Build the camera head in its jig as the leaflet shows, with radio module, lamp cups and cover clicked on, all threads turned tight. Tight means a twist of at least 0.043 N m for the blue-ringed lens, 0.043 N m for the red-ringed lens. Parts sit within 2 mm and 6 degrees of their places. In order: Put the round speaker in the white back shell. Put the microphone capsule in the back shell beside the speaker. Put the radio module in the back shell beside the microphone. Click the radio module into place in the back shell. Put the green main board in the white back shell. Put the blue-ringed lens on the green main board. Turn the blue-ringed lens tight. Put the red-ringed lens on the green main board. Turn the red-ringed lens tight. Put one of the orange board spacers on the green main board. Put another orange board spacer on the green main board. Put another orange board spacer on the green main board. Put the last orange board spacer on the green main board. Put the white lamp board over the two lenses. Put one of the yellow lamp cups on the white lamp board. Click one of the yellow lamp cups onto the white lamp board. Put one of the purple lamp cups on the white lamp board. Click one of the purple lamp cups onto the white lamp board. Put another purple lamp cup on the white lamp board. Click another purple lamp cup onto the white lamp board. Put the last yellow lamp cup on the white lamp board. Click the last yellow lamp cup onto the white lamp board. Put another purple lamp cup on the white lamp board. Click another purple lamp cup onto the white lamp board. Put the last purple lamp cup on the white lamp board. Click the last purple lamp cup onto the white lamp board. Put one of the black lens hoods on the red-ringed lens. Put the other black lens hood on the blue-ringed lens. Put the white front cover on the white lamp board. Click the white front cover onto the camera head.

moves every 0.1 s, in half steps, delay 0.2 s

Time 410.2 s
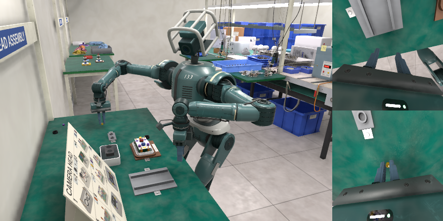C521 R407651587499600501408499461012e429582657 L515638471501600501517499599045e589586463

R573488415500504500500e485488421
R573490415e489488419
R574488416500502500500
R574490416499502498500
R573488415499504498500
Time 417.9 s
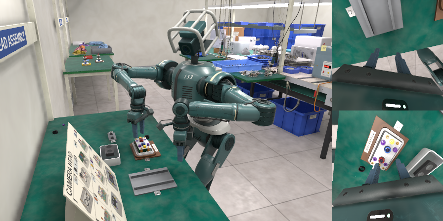C521 R466638522499600500452499412045e436575590 L516638471501600501516499599045e590586463

B491491558
B490489567
B490488573
B489488575
R498500501 B489488576
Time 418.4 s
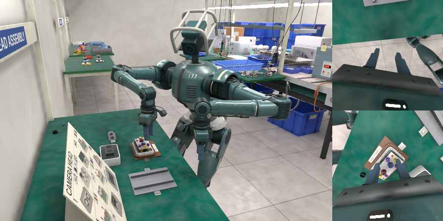C521 R481638515499600500469499405045e439575576 L539638474501600501498499600045e613586479

B489488573
B490489568
B491490560
B492492550
R500500500 B494494538
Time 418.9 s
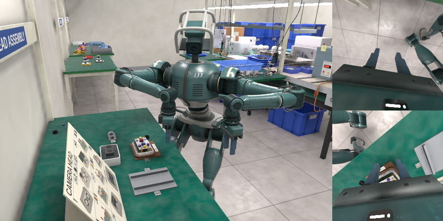C521 R504638509499600499495499400045e447575557 L571638485500600501471499596045e641586510

B496497524
hold
hold
hold
R484502508500500500479 B500500501
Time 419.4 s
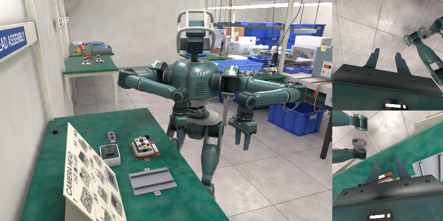C521 R515638508499600499507499400045e453575549 L585638493500600501460499592045e651586526

R465502519
R437504532
R416506544
R403506553
R400506555
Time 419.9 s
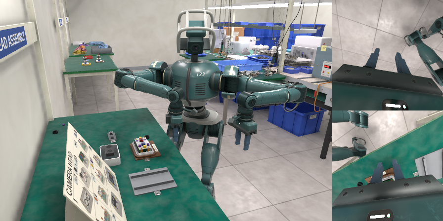C521 R510639511499600499507499400027e446575552 L585638493500600501460499592045e651586526

R399506554
R399506554e429504584
R399506554e434502592
R399508554e442506597
R400508553e447512603
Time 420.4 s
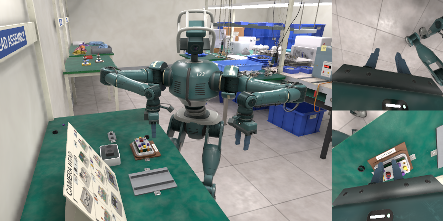C521 R482641526499600499507499400024e424576572 L584638493500600501460499592045e651586526

R399506554e458512603
R399506554
R399506554
R399508554503498501500
R399508554
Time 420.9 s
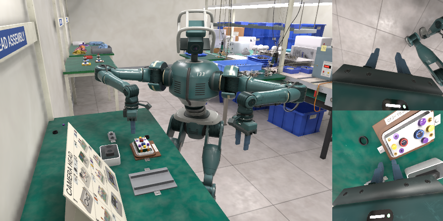C521 R455642540499600499507499400024e410579600 L584638493500600501460499592045e651586526

R399506554
R400506553
R400506553
R399506554
R399506554
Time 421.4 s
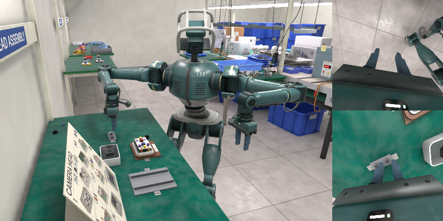C521 R428644555500600500508500400024e408584626 L585638493500600501460499592045e651586526

R399506554
R399506554
R399506554
R399508554
R399508554
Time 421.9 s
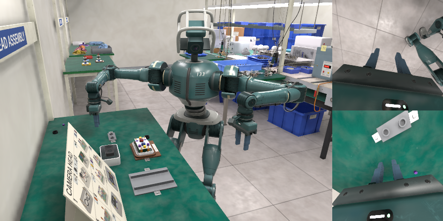C521 R401646569500600500508500400024e412588643 L585638493500600501460499592045e651586526

R399506554
R399506551
R399506551498498501500
R399506551
R399508554
